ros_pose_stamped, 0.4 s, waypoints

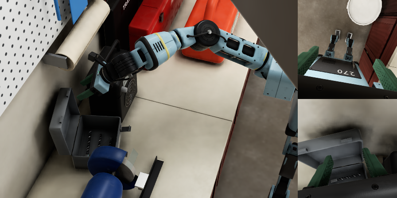R 357 -907 276, 19 -73 -65, -97 -24 -1, 59. L 299 -12 369, 0 0 -100, 0 -100 0, 110. Camera 1367 -293 1533, -62 -22 -75, -33 94 -1
right_pose: {position: {x: 0.3569, y: -0.9068, z: 0.2761}, orientation: {x: 0.716, y: -0.559, z: 0.331, w: 0.255}}
right_gripper: {position: 0.0595}
left_pose: {position: {x: 0.2988, y: -0.0123, z: 0.3693}, orientation: {x: 1.000, y: 0.000, z: 0.000, w: 0.001}}
left_gripper: {position: 0.1100}

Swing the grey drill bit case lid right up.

right_pose: {position: {x: 0.3369, y: -0.8384, z: 0.2939}, orientation: {x: 0.717, y: -0.560, z: 0.329, w: 0.253}}
left_pose: {position: {x: 0.2991, y: -0.0120, z: 0.3692}, orientation: {x: 1.000, y: 0.000, z: 0.000, w: 0.001}}
